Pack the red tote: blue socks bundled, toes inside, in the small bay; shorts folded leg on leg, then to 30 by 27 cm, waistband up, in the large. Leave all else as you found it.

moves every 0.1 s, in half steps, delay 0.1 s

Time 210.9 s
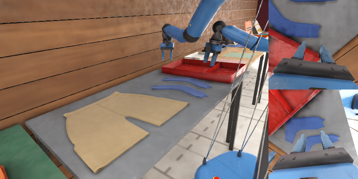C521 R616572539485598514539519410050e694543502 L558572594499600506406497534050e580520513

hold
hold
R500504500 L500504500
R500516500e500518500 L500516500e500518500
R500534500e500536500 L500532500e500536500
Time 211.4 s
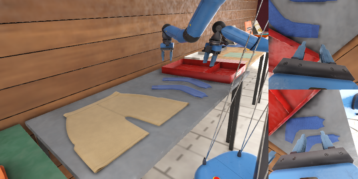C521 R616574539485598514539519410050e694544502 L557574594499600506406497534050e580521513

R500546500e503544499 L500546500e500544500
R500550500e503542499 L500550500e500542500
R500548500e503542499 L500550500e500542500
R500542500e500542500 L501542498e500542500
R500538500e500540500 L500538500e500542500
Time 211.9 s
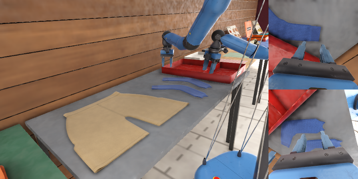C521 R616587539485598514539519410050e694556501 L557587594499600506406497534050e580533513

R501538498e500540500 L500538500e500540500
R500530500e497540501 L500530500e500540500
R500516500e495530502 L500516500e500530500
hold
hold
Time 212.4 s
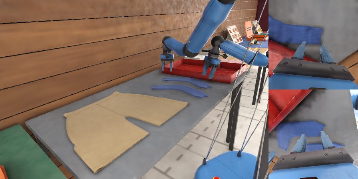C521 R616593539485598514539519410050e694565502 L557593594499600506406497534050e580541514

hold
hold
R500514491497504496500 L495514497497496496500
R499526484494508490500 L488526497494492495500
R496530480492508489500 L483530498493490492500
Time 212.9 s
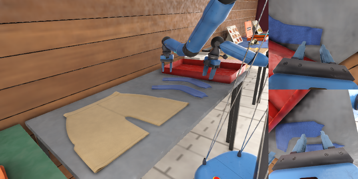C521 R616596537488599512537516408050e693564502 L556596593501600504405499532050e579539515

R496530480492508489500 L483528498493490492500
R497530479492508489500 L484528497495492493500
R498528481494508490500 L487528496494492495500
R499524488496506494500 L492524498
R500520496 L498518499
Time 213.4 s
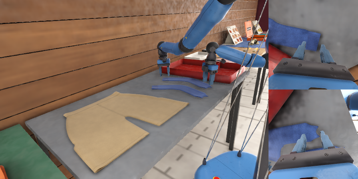C521 R615604532498600507531507405050e690564503 L552604593506600498403507524050e575533519

R501520498 L500520500
R501522498 L501522498
R500522500 L500520500
R500518500 L500518500
R500510500
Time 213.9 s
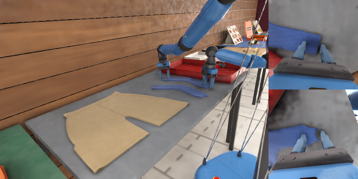C521 R615610532498600507531507405050e691564503 L552610593506600498403506524050e574532520

hold
hold
hold
L500502500
R500502500500500500460 L500504500501500498460
R499502502500500500460 L503502499501500498460
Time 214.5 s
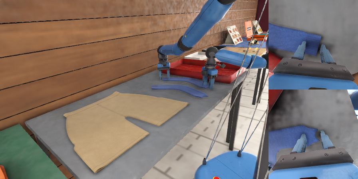C521 R615610532498600507531507405050e691564503 L552610593507600498403507524050e574532521

R500502504500500500460 L504502500500500500460
R498500508 L507502499500500500460
R498500508500500500460 L507502499500500500490
R497500505500500500490 L505502498500500500493
R497500505500500500493 L505502498500500500495
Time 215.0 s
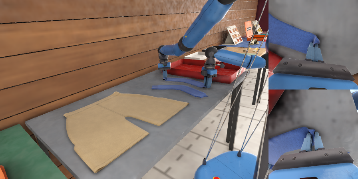C521 R615610534498600506531507405003e690564503 L554610593507600499403507524004e575533520

R498502504500500500495 L504502497
hold
R500500500 L501502498
hold
hold
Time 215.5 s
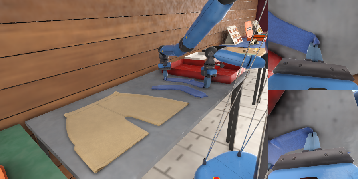C521 R614610534498600507531507405003e690564503 L554610593507600499403507524004e575534519

R499482497501498503500 L499484497502498501500
R499464497501498507500 L498464495504498502500
R499456497502498510500 L499454493503498504500
R497456496502498510500 L500454491503498504500
R497456496502498510500 L500456491505498503500
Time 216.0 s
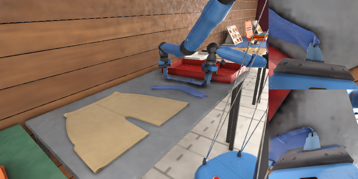C521 R614602534491599508532510406003e691564503 L554601591505600502403504523004e577539514

R498454495501498512500 L497454492505498503500
R497446488502498514500 L493446481507498503500
R496438480501496516500 L491438467511496505500
R497432474500494518500 L492434461513494506500
R498434472500494518500 L493434459512494508500
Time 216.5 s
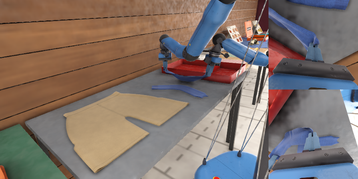C521 R613586530477597509533516407003e694564501 L553586585500599511402498520004e579547505

R497450474499496515500 L490448457510496507500
R495466473497496512500 L488466456510496507500
R492472474496496509500 L485474457510496507500
R494474475496498509500 L486476460510496507500
R496484485 L490484475506496505500
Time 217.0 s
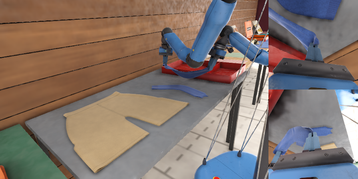C521 R612575523466594505534518408003e696564501 L549575573493597521402490515003e581554494

R500494496 L498494490
hold
hold
L499500502
hold
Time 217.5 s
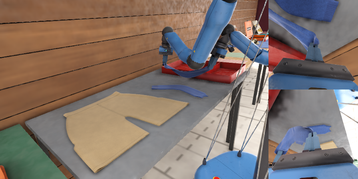C521 R612575522465594505534518408003e696564501 L549575572492597522402489514003e581554494

hold
hold
hold
R493514492498498499500 L494514490497500501500
R485526481494496499500 L487526481496500500500
R482530478492496498500 L483530476494500499500
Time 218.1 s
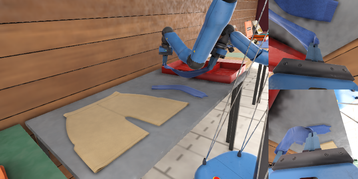C521 R611577521465594504535517408003e696564501 L548577570492598520402489514003e581555492

R483528481492498498500 L482528478494500499500
R483528481492498498500 L482528478493500501500
R482528478492496498500 L484530477493500501500
R480528477493498497500 L484530474494498499500
R478528476494498495500 L478528472495498497500
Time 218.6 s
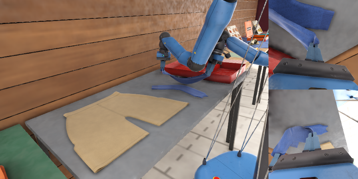C521 R606585515468594496538509408003e694564502 L543585564492599514402490515003e580556488

R475530473492498494500 L476530471493500497500
R475530473492498494500 L476530471492500498500
R475528473494500495500 L478530472492500498500
R477528474493498497500 L478530472493500497500
R482532478493498497500 L482532478493500497500
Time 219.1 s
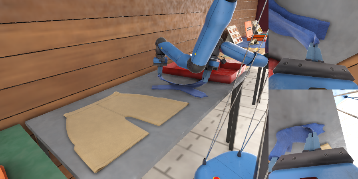C521 R599593508473596489539501408003e688564502 L537593556495600507401494515003e578557486

R485536484495500497500 L486536482495500497500
R488536488496500498500 L489538486495500497500
R488536488496498498500 L489538486495500497500
R487536485496498498500 L487538485495500497500
R487534485496500498500 L487536485496500498500
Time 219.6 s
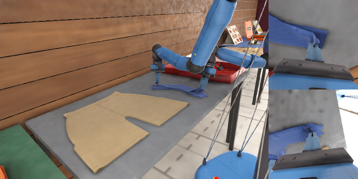C521 R595603503476596484540495409003e686564503 L533604552499600502401498515003e577557485

R493520492 L494522490498500499500
R499506497497500501500
hold
hold
hold
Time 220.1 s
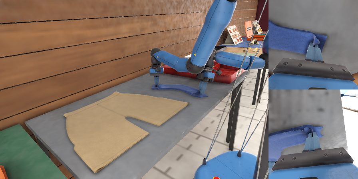C521 R593607502476595482540493409003e686564503 L532608550499600500401499516003e577557484

hold
hold
hold
R500500500500500500540 L500500500499500497540
R500500500500500500540 L500500500499500497540
R500498500500500500540 L500500500500500500540
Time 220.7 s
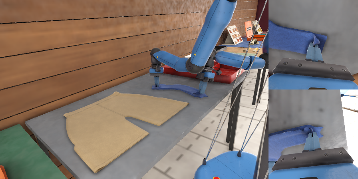C521 R593607502476595482540493409003e686564503 L532608550500600500401500516003e576557485

R500498500500500500540 L500500500500500500540
R500500500500500500540 L500500500500500500540
R500500500500500500531 L500498500500500500529
hold
hold
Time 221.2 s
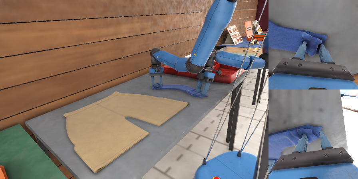C521 R593607502476595482540493409044e686564503 L532608550500600500401500516060e576557485

L500500500
hold
R502500496 L493500501
R504500491 L481500502
R506500487 L474500503
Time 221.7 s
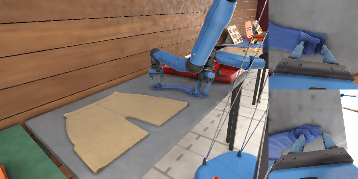C521 R594607501476595482540493409060e686564502 L530608550500600500401500516060e575556485

R505500485 L474498503
R504492487 L479486503
R503478495 L490464502
R503468499 L498446499
R500464500 L500442500
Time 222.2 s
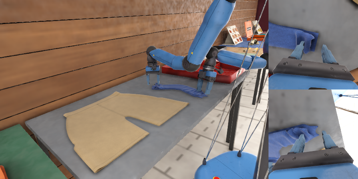C521 R595603499476595483540493409060e687564502 L525601551500600500401500516060e572555488

R500474500 L500456500
R500488500 L500480500
hold
hold
hold
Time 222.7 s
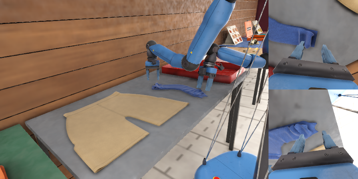C521 R595600499476595482540493409060e686564502 L525595551500600500401500516060e572554489

hold
L502498501
R503500504 L505498504 B499501501
R505500509 L506500510 B498503501
R508500511 L509500513 B497505502
R509500513500502500500 L510498516 B496506503
R509500518 L513498519502502501500 B495507504
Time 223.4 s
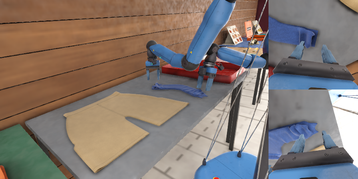C521 R595600499476595482540493409060e686564501 L526595551500600500401500515060e571553488

R513500519501502498500 L516500526 B494509504
R516500523 L517500528500502500500 B494510505
R516500526500502500500 L518500531 B493510505
R516498527 L521500535500502500500 B492511506
R518498531500502500500 L523498535500504500500 B492512506
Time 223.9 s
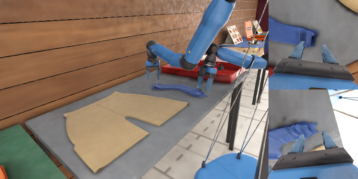C521 R595600499476595482540493409060e685564496 L526596551500600500401500515060e568552485

R520500532500504500500 L525498536 B492513506
R520500532 L524500538500502500500 B491513506
R518500531502502501500 L524498538500502500500 B491514507
R518500531502504501500 L527498537500504500500 B491513507
R520500532 L524498538 B491513506
